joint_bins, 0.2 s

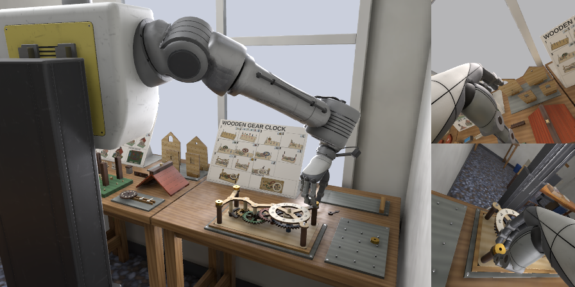R joints 31 56 -39 72 92 -103 -134, 492 -496 98, 0 0 -100, -84 55 0, 16, tips 16 34 134, 26 67 136, 7 67 135, -11 44 68. L joints 80 66 -88 123 47 -65 88, 649 202 370, 0 0 -100, -100 0 0, 104, tips 9 10 133, 25 -112 135, 6 -113 135, -11 -113 131. Torso joints 911. Base. Camera -565 -525 607, 90 32 -29, 33 -94 -2

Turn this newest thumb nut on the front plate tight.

109 134 153 132 146 157 188 3 128 131 127 128 127 128 128 127 128 128 128 127 128 128 128 128 128 128 128 255 128 128 128 128 128 128 128 128 128 128 128 128 128 128 128 128
